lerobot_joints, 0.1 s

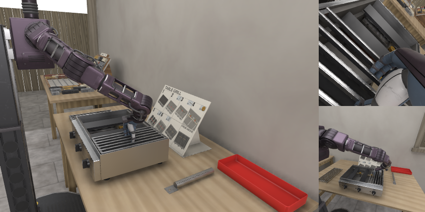R joints 37 70 -66 57 127 -76 -124, 346 -438 110, 0 1 -100, -4 100 1, 47, tips 13 10 105, 17 69 105, 3 69 105, -11 69 102, -23 65 92. Torso joints 816. Base. Camera 3 -1243 537, 49 81 -31, 86 -51 3
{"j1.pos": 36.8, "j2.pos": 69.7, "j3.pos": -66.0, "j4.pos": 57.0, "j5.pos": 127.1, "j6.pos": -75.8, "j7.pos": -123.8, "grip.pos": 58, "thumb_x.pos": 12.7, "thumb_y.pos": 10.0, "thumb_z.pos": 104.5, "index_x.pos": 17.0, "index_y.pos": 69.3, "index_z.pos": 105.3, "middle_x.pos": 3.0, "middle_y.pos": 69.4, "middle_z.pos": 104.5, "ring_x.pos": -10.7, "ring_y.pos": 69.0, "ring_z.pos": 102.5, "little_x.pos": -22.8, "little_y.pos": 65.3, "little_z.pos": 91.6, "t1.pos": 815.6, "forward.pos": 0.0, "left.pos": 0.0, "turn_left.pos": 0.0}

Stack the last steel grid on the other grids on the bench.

{"j1.pos": 36.9, "j2.pos": 70.1, "j3.pos": -66.2, "j4.pos": 58.0, "j5.pos": 126.4, "j6.pos": -75.3, "j7.pos": -122.9, "grip.pos": 39, "thumb_x.pos": 15.9, "thumb_y.pos": 50.1, "thumb_z.pos": 90.6, "index_x.pos": 16.7, "index_y.pos": 46.3, "index_z.pos": 100.5, "middle_x.pos": 3.2, "middle_y.pos": 57.5, "middle_z.pos": 102.6, "ring_x.pos": -10.5, "ring_y.pos": 62.8, "ring_z.pos": 101.7, "little_x.pos": -22.8, "little_y.pos": 64.9, "little_z.pos": 91.2, "t1.pos": 815.3, "forward.pos": 0.0, "left.pos": 0.0, "turn_left.pos": 0.0}
